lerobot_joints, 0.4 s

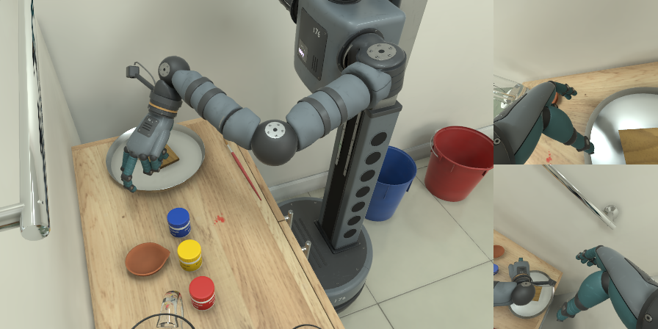R joints 137 3 -80 44 -91 104 -138, 473 -13 1259, 0 0 -100, 100 0 0, 96, tips 15 -12 123, 21 106 124, 4 106 125, -13 107 122, -28 104 102. L joints 80 21 -78 89 43 -104 95, 533 90 883, 0 0 -100, -81 -59 0, 96, tips 15 9 124, 24 -103 125, 6 -103 125, -10 -40 65, -22 -39 59. Torso joints 647. Camera 566 765 1554, -25 -65 -71, -94 35 1
{"right_j1.pos": 136.7, "right_j2.pos": 2.7, "right_j3.pos": -79.7, "right_j4.pos": 43.9, "right_j5.pos": -91.1, "right_j6.pos": 104.4, "right_j7.pos": -138.0, "right_grip.pos": 100, "right_thumb_x.pos": 14.9, "right_thumb_y.pos": -12.0, "right_thumb_z.pos": 123.1, "right_index_x.pos": 21.1, "right_index_y.pos": 105.6, "right_index_z.pos": 124.2, "right_middle_x.pos": 3.9, "right_middle_y.pos": 106.3, "right_middle_z.pos": 125.3, "right_ring_x.pos": -12.6, "right_ring_y.pos": 106.7, "right_ring_z.pos": 121.6, "right_little_x.pos": -28.2, "right_little_y.pos": 104.4, "right_little_z.pos": 102.2, "left_j1.pos": 80.0, "left_j2.pos": 21.1, "left_j3.pos": -77.8, "left_j4.pos": 89.1, "left_j5.pos": 43.0, "left_j6.pos": -103.9, "left_j7.pos": 95.2, "left_grip.pos": 100, "left_thumb_x.pos": 15.5, "left_thumb_y.pos": 8.8, "left_thumb_z.pos": 124.1, "left_index_x.pos": 24.0, "left_index_y.pos": -102.5, "left_index_z.pos": 125.0, "left_middle_x.pos": 6.3, "left_middle_y.pos": -102.6, "left_middle_z.pos": 124.7, "left_ring_x.pos": -10.1, "left_ring_y.pos": -40.1, "left_ring_z.pos": 65.3, "left_little_x.pos": -21.8, "left_little_y.pos": -39.1, "left_little_z.pos": 59.2, "t1.pos": 646.7}

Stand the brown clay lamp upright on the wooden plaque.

{"right_j1.pos": 136.7, "right_j2.pos": 2.8, "right_j3.pos": -79.7, "right_j4.pos": 44.1, "right_j5.pos": -91.1, "right_j6.pos": 104.4, "right_j7.pos": -137.9, "right_grip.pos": 100, "right_thumb_x.pos": 14.9, "right_thumb_y.pos": -12.0, "right_thumb_z.pos": 123.1, "right_index_x.pos": 21.1, "right_index_y.pos": 105.6, "right_index_z.pos": 124.2, "right_middle_x.pos": 3.9, "right_middle_y.pos": 106.3, "right_middle_z.pos": 125.3, "right_ring_x.pos": -12.6, "right_ring_y.pos": 106.7, "right_ring_z.pos": 121.6, "right_little_x.pos": -28.2, "right_little_y.pos": 104.3, "right_little_z.pos": 102.2, "left_j1.pos": 80.8, "left_j2.pos": 27.0, "left_j3.pos": -77.1, "left_j4.pos": 80.1, "left_j5.pos": 43.2, "left_j6.pos": -104.6, "left_j7.pos": 97.7, "left_grip.pos": 100, "left_thumb_x.pos": 15.5, "left_thumb_y.pos": 8.8, "left_thumb_z.pos": 124.2, "left_index_x.pos": 24.0, "left_index_y.pos": -102.5, "left_index_z.pos": 125.0, "left_middle_x.pos": 6.3, "left_middle_y.pos": -103.2, "left_middle_z.pos": 124.6, "left_ring_x.pos": -10.1, "left_ring_y.pos": -40.1, "left_ring_z.pos": 65.4, "left_little_x.pos": -21.5, "left_little_y.pos": -39.4, "left_little_z.pos": 59.4, "t1.pos": 647.0}
